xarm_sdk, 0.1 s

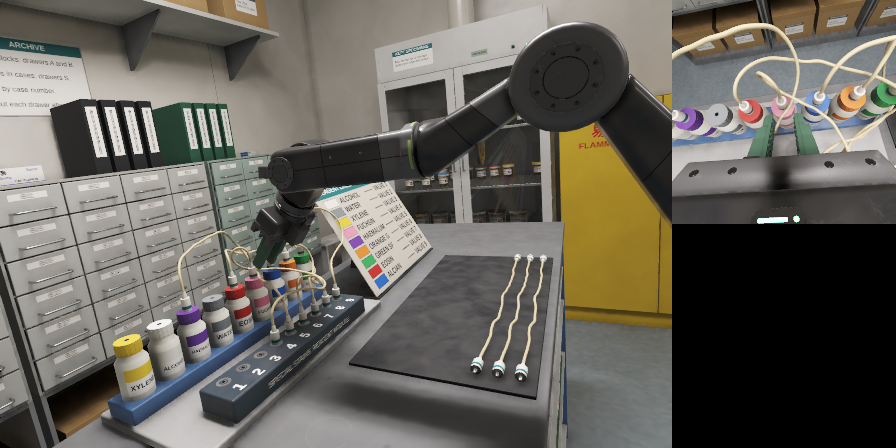R 856 -28 164, 65 0 -76, -4 -100 -4, 24. Base. Camera 331 519 356, 53 -82 -19, -85 -52 -13
arm.set_servo_cartesian([855.7, -27.8, 164.3, -177.2, -40.2, -4.0])
arm.set_gripper_position(182)
base.move(0.0, 0.0, 0.0)

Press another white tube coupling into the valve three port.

arm.set_servo_cartesian([824.2, -31.1, 176.1, -172.4, -34.9, -11.8])
base.move(-0.2, -0.2, 0.0)
